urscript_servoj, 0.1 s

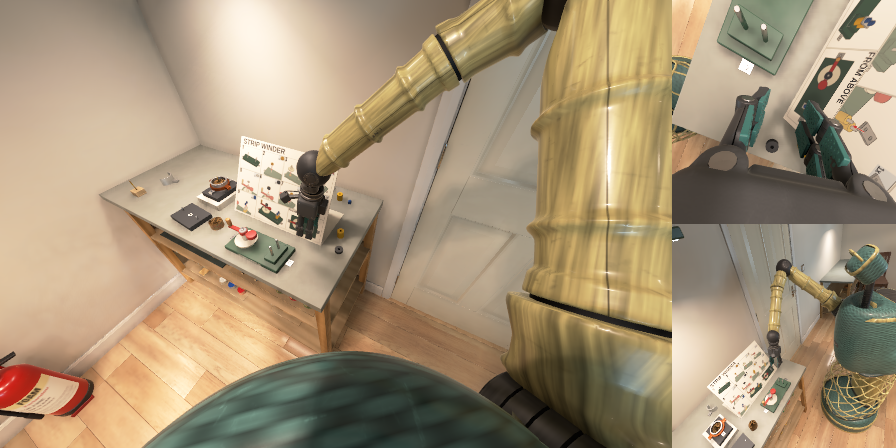R joints 135 20 37 120 114 35 8, 640 -27 116, 13 15 -98, 90 -44 6, 46. Torso joints 584. Base. Camera 129 -17 635, 69 -14 -71, -20 -98 0
servoj([2.3568, 0.3476, 0.6491, 2.0975, 1.9901, 0.6185, 0.1404])
rq_move(150)
set_torso([0.584])
set_base([0.000, 0.000, 0.0000])

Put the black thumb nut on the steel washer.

servoj([2.3535, 0.4116, 0.6326, 2.1124, 2.0197, 0.7419, -0.0487])
set_torso([0.585])
set_base([0.000, 0.000, -0.0004])
